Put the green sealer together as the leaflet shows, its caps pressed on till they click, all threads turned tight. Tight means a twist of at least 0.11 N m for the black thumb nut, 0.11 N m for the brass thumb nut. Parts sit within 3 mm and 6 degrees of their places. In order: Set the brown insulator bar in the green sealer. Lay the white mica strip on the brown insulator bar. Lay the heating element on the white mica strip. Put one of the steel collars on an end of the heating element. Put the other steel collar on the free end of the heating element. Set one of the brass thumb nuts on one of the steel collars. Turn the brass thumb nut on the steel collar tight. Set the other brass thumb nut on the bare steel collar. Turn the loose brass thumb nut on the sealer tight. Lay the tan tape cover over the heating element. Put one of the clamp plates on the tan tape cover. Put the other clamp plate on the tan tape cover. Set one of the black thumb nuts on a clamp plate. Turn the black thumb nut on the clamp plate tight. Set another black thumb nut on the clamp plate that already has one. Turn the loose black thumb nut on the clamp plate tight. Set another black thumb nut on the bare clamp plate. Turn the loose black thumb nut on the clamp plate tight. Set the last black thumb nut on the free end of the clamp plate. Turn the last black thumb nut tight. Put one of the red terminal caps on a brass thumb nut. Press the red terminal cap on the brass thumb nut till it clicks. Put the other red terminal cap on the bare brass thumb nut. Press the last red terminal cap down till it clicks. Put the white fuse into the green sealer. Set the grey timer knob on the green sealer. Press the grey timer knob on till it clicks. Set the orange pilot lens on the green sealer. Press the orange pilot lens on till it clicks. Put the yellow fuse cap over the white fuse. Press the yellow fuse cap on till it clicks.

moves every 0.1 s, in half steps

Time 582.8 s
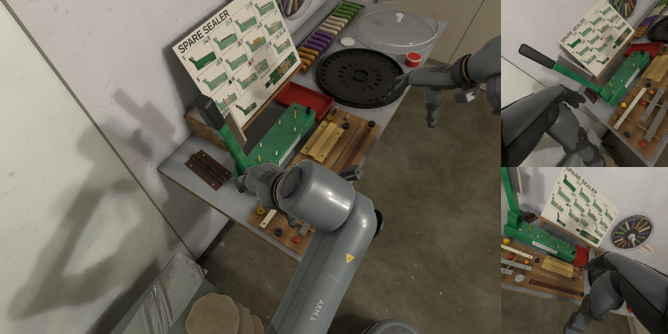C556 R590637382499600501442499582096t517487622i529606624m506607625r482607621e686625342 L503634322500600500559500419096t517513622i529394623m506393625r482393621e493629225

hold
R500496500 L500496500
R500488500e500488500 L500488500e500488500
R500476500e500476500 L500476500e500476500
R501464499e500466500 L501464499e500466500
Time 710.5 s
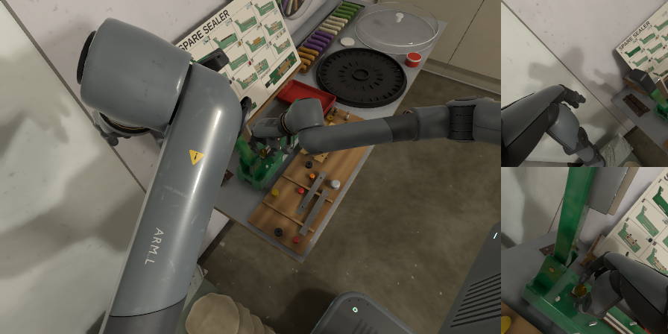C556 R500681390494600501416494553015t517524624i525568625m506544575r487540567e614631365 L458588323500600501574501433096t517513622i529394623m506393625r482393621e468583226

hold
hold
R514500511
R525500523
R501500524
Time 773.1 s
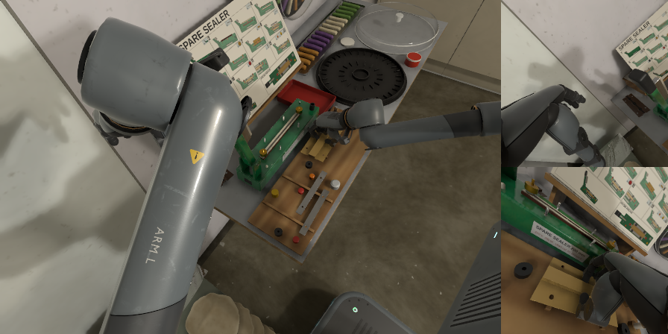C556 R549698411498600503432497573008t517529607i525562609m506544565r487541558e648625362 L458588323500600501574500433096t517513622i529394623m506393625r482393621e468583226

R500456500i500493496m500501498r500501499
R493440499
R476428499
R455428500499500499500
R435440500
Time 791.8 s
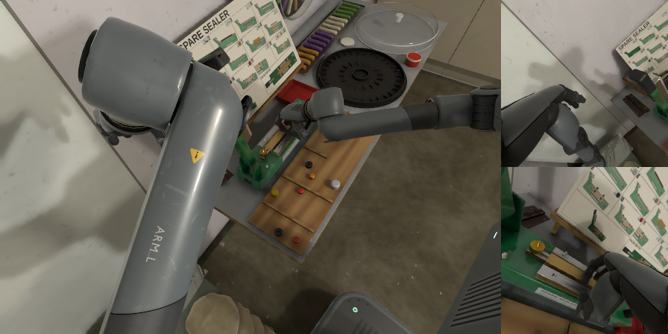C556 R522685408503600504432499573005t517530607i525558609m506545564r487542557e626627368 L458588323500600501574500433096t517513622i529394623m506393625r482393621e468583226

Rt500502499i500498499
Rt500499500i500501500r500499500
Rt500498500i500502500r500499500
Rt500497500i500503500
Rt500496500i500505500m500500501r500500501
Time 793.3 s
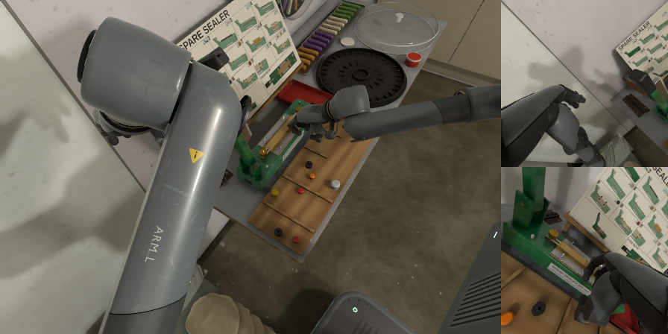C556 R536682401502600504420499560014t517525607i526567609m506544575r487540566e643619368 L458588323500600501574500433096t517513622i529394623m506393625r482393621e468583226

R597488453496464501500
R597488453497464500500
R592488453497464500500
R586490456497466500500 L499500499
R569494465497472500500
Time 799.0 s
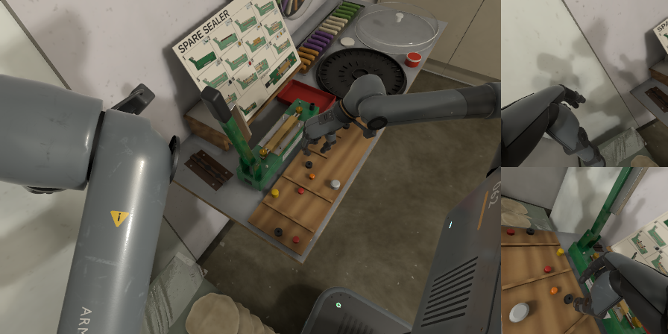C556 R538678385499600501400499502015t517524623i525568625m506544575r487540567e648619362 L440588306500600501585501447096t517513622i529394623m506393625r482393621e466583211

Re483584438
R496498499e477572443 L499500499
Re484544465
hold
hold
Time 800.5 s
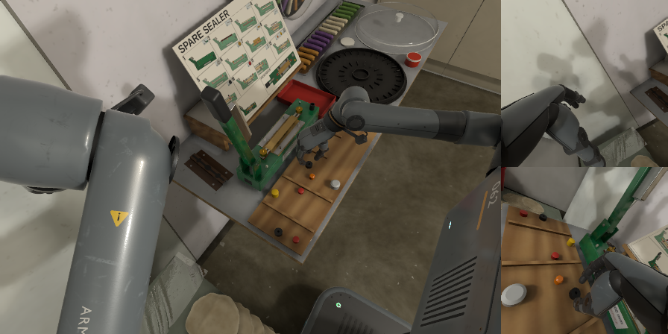C556 R536692388500600502401500486015t517524623i525568625m506544575r487540567e639635356 L440588305500600501585501447096t517513622i529394623m506393625r482393621e466583211

hold
hold
hold
R499508501
R499516501499500501500
R499518501
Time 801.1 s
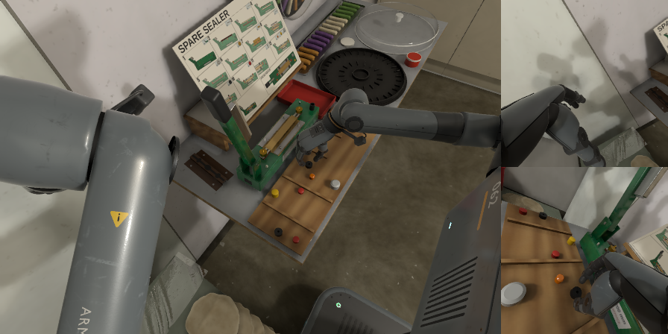C556 R535695388499600501401500486015t517524623i525568625m506544575r487540567e638635355 L440588305500600501585501447096t517513622i529394623m506393625r482393621e466583211

R500518500
R500514500
R500510500t500502500i500499500
Rt500504500i500497500
Rt500504500
Rt500504500i500496500
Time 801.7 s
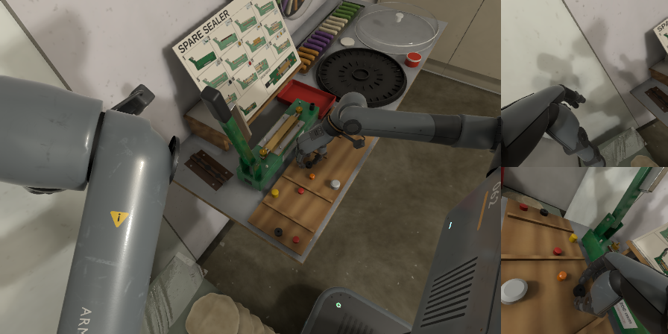C556 R535698388499600501401500486011t517527623i525566625m506544575r487540567e637636355 L440588305500600501585501447096t517513622i529394623m506393625r482393621e466583211

Rt500504500i500496500
Rt500504500
Rt500502500
Rt500505499i500497499m500500499r500500499
Rt501510497i500492497m500500497r500500497
Rt501514496i499488496
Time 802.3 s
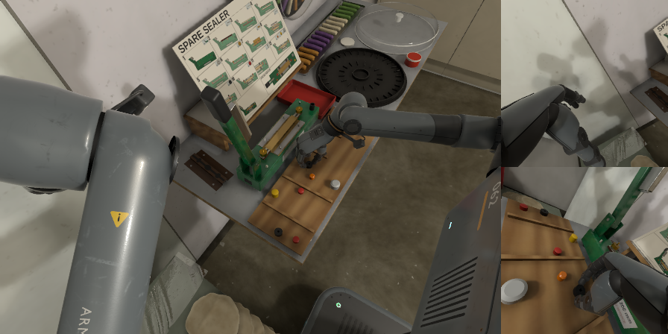C556 R535698388500600501401500486008t517529624i525563624m506544574r487540566e637636355 L440588305500600501585501447096t517513622i529394623m506393625r482393621e466583211

R500494500m500500497r500500497
R499482501500498500500m500500497r500500497
R496466501500496500500i499488496m500500497r500500497
R492454503500492500500t503511497m500500497r500500497
R480452509500482500500m500500497r500500497
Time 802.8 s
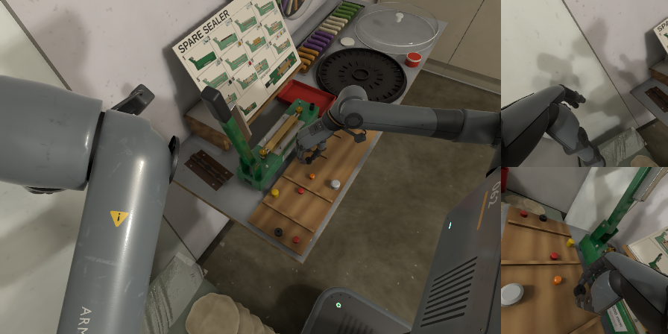C556 R534691389499600501402500483006t516530623i525562624m506544569r487540561e638634357 L440588305500600501585501447096t517513622i529394623m506393625r482393621e466583211

R470456516500472500500
R463462517500468500500m500500497r500501497
R460468520499468499500
R456472521500468500500m500500497
R453474521500468500500m500501498r500501499
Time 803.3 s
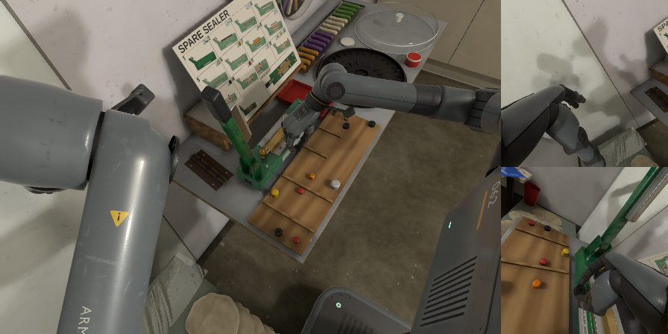C556 R524681393499600501411500455006t516530623i525562624m506544565r487541558e625630370 L440588306500600501585501447096t517513622i529394623m506393625r482393621e466583211

R445474524500470500500
R435476528500470500500
R428482533500474500500
R428488533500482500500
R441500526500490500500
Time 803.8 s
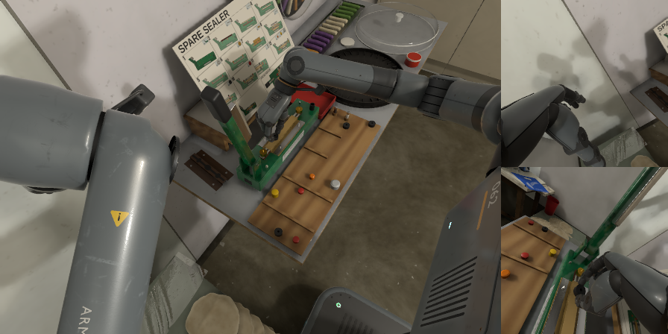C556 R506676401499600500425499434007t516530623i525562624m506545564r487542557e600627378 L439588306500600501585501447096t517513622i529394623m506393625r482393621e466583211

R459510518501496501500
R482510510 L503498500
R497506503
hold
hold
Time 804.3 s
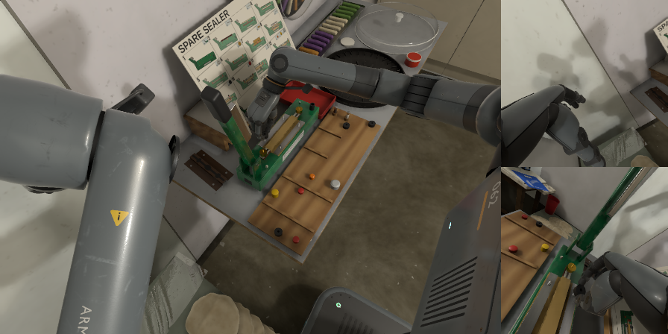C556 R501678404499600500426499433007t516530623i525562624m506545564r487542557e593626379 L440588306500600501585501447096t517513622i529394623m506393625r482393621e466583212

R500500500
hold
R499500499 L500500497
hold
R500500500
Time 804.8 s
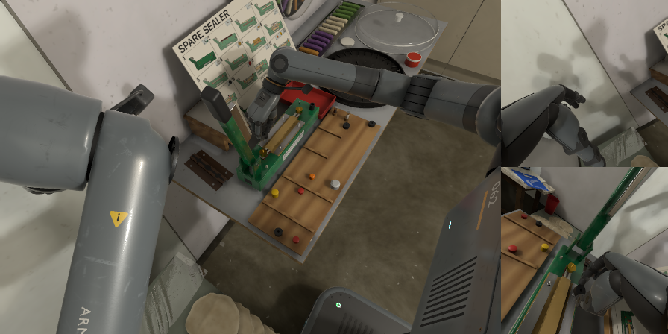C556 R501678404499600500426499433007t516530623i525562624m506545564r487542557e593626379 L440588305500600501585501447096t517513622i529394623m506393625r482393621e466583211

hold
hold
R499502499500498500500
R499506499
R500512500
R500514500
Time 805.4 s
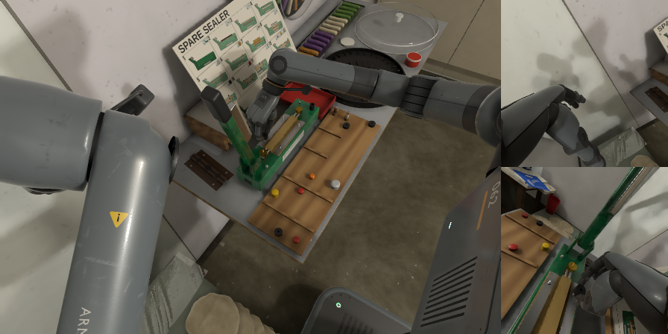C556 R501679404499600500427499432007t516530623i525562624m506545564r487542557e592626378 L440588305500600501585500447096t517513622i529394623m506393625r482393621e467583211

R500514500
R500512500
R500508500
R500506500t502509498i499491497
Rt501503499i500497499
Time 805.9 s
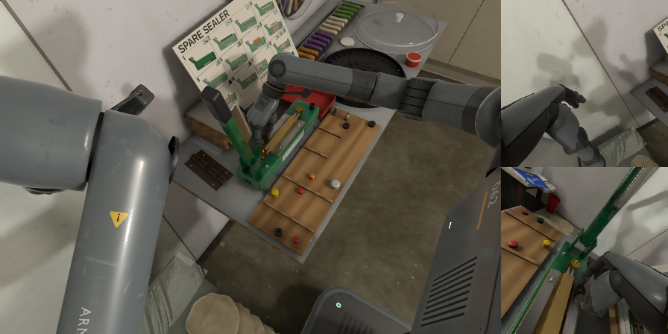C556 R500682404499600500427499432007t516530623i525562624m506545564r487542557e592627378 L440588305500600501585501447096t517513622i529394623m506393625r482393621e467583211

Rt500499500i500501500
Rt500499500i500501500
Rt500499500i500502500
Rt500498500i500502500
Rt500497500i500503500
Rt500498500i500502500
Rt500498500m500499504r500499503
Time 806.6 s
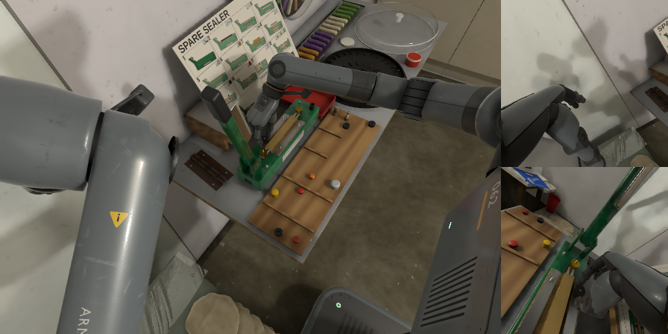C556 R500682404499600500427499432013t516526623i525566624m506545564r487542557e592627378 L440588305500600501585501447096t517513622i529394623m506393625r482393621e467583211

R503500497i500501500m500500506r500499505
R507502484497500500500i500501500m500500506r500499505
R511502475i500501500m500500506r500499506
R520502497496500501500t501500500m500499505r500499505
R521500527496500501500
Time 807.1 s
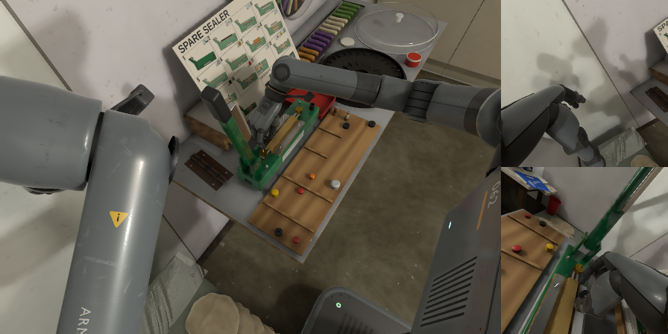C556 R503683401498600498427498432015t516525623i525568624m506544572r487540565e595628377 L440588305500600501585500447096t517513622i529394623m506393625r482393621e466583211

R493500541496500501500
R463500537496500501500t501499500 L500500503
R455500511i500497500
R469502477i500496500 L497502503
R507500462i500499500
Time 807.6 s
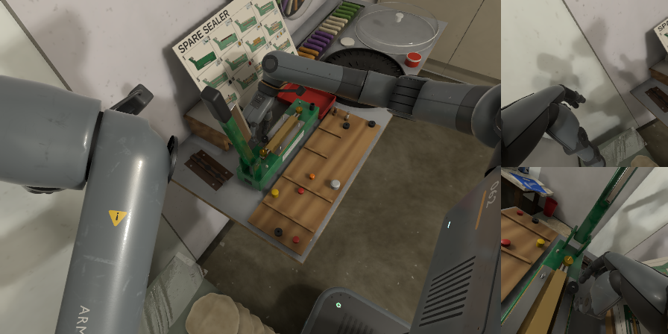C556 R496683405498600495427495432015t517524623i525568625m506543574r487540566e586626377 L439588306500600501585500447096t517513622i529394623m506393625r482393621e466583211

R542498463t499500500m500500501
R549498490
R538498518497502500500t508501501
R496500538
R460502537t502500500
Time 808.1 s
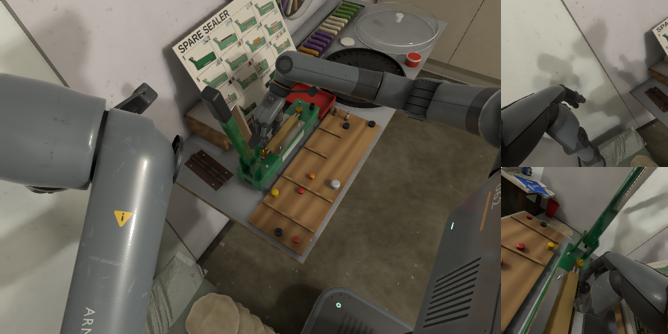C556 R504683405497600495426494433017t517524624i526571625m506543575r487540566e592627378 L441587305500600501585501447096t517513622i529394623m506393625r482393621e466583212

R449500511 L493504501
R465502479t499500500
R507500462
R544498462
R551498491 L507496499
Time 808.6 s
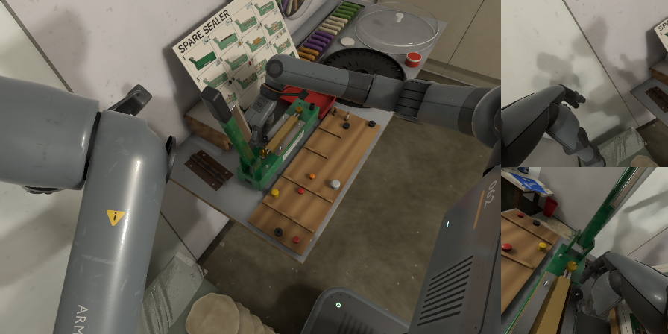C556 R499683402496600496426495432014t507525622i525568625m506543575r487540566e591628377 L439588306500600501585500447096t517513622i529394623m506393625r482393621e466583211

R541500518t510499501
R503500534t509499501
R465500535500500500500t503500500
R451500510t501500500 L494502500
R463502480t499500500
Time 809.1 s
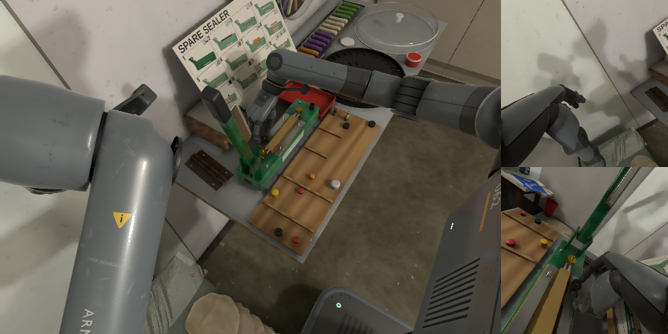C556 R498683407497600495426495432015t518524624i526569625m506543575r487540566e586626377 L440588305500600501585501447096t517513622i529394623m506393625r482393621e467583211

R504500462
R542498463
R552498490
R540500520t509501500 L507496499
R494500537t503501500
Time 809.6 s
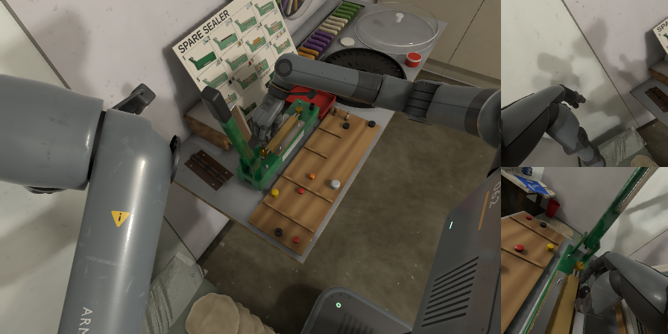C556 R505682403497600496426495432015t516525623i525568625m506543575r487540566e594628377 L440588305500600501585501447096t517513622i529394623m506393625r482393621e466583212

R459502535t502500500
R451500513 L493504501
R469500480t499500500
R507500459
R542498463
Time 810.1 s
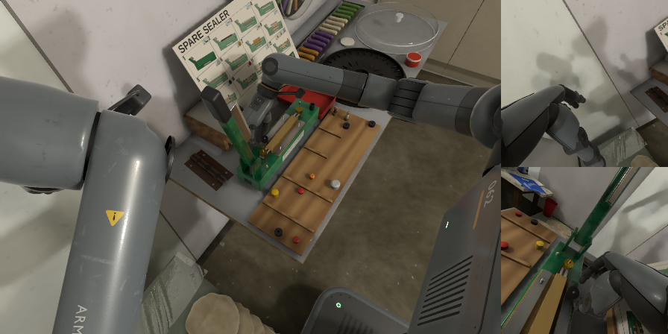C556 R497683403497600495426495432015t514524623i525568625m506543575r487540566e588628377 L439588306500600501585500447096t517513622i529394623m506393625r482393621e466583211

R551498491 L507496499
R537500520t507502500
R493500538
R459502535
R449500511t500500501
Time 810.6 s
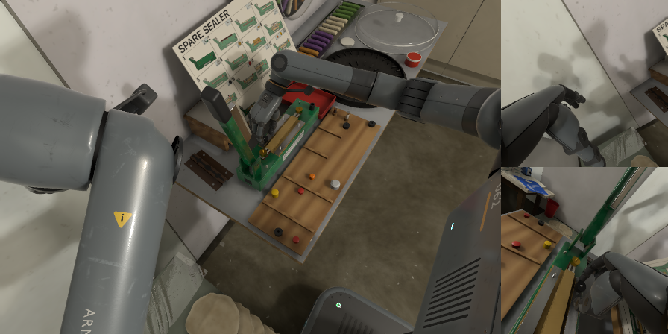C556 R501683407497600495427494432017t518524623i526572625m506543575r487540566e588627377 L440588305500600501585501447096t517513622i529394623m506393625r482393621e466583212

R467500479t499500500 L496502501
R508498460e535512499
R544498465 L507496499
R551500491
R533500521t504503500
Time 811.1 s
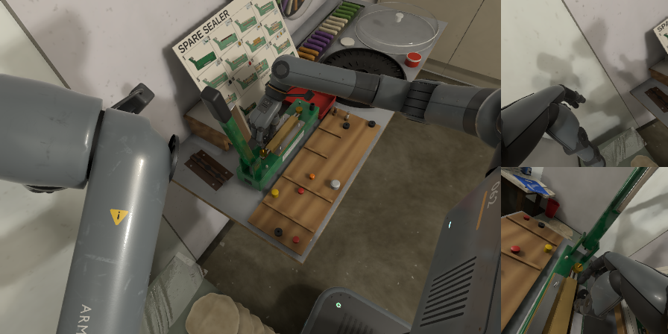C556 R503683402497600496426495432016t516524623i525568625m506543575r487540566e594628377 L440588306500600501585501447096t517513622i529394623m506393625r482393621e466583212

R490500538t502501500 L497500497
R459502535
R452500511
R469500477
R508498460t499500500
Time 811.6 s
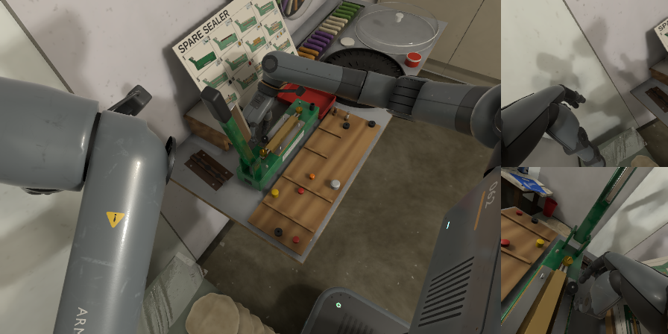C556 R496683405498600495427495432015t517525623i525568625m506543575r487540566e586626377 L439588306500600501585500447096t517513622i529394623m506393625r482393621e467583211

R544498465 L508498500
R551500491
R531500520t504503500 L503498500
R490500538 L496500499
R459502535
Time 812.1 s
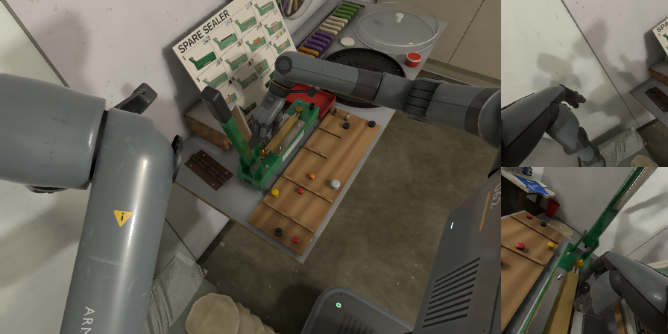C556 R503683405497600495427494432016t517525623i526571625m506543575r487540566e592627377 L440588305500600501585501447096t517513622i529394623m506393625r482393621e466583212

R453500510t500499500
R470500479
R507498462
R542498463 L507496499
R551500491
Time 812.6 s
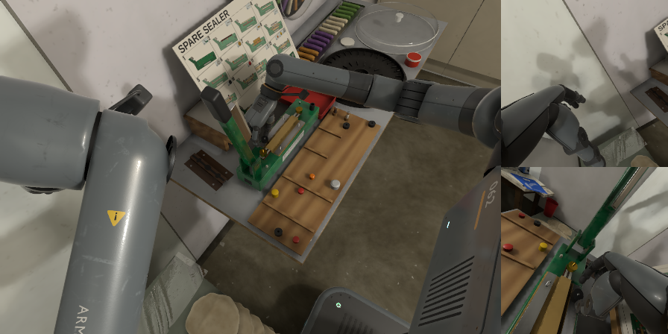C556 R500683402497600496426495432018t514521623i525568625m506543575r487540566e592629377 L439588306500600501585500447096t517513622i529394623m506393625r482393621e466583212

R533500521t504503500
R493500538
R460502537
R460500517
R482500493t499500500
